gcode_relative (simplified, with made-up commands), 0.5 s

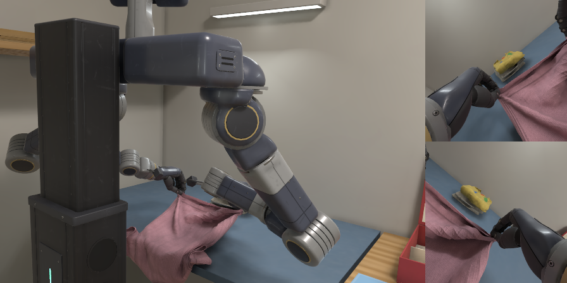R 454 16 94, 45 9 -89, 87 18 46, 0, tips 12 51 120, 21 51 124, 4 58 127, -13 49 121, -27 50 109. L 438 257 94, 45 -7 -89, -88 14 -45, 0, tips 17 -51 119, 17 -59 125, 4 -54 123, -12 -53 122, -27 -54 110. Base. Camera -482 -603 484, 78 61 -16, 62 -78 4

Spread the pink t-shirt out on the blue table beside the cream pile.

T1 G91 G1 X4.5 Y0.1 Z-2.8 A-0.1 B0.9 C-0.5 S0.0
T2 G91 G1 X6.4 Y-0.5 Z-3.0 A0.4 B0.7 C-0.2 S0.0
M100 (base) -0.3 0.0 0.0
